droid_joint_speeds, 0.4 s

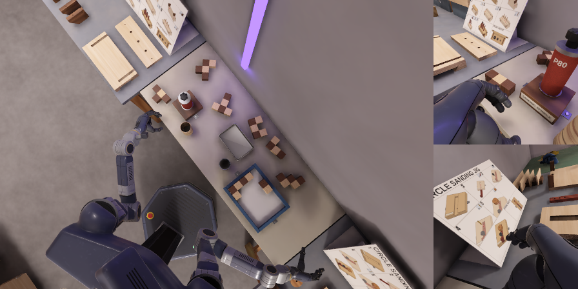R joints -27 15 100 110 8 -48 41, 342 -587 140, 79 -21 -58, -26 -97 0, 96, tips 15 -12 123, 21 106 124, 4 106 125, -13 107 122, -28 104 102. L joints -13 -2 48 109 26 -64 24, 463 339 87, 44 -45 -78, -69 -72 3, 46, tips 15 -16 124, 24 -77 126, 6 -77 125, -10 -40 66, -21 -40 59. Torso joints 609. Base. Camera 424 -21 1457, 8 5 -100, 57 -82 0

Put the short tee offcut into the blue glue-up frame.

[0.00, 0.00, 0.00, 0.00, 0.00, 0.00, 0.00, 0.00, 0.000, 0.000, 0.000, 0.000, 0.000, 0.000, 0.000, 0.000, 0.000, 0.000, 0.000, 0.000, 0.000, 0.000, 0.000, 0.02, 0.32, 0.01, -0.52, -0.61, 0.83, 0.93, 0.52, 0.000, 0.000, 0.000, 0.000, 0.000, 0.000, 0.000, 0.000, 0.000, 0.000, 0.000, 0.000, 0.000, 0.000, 0.000, 0.000, 0.000, 0.000, 0.000]
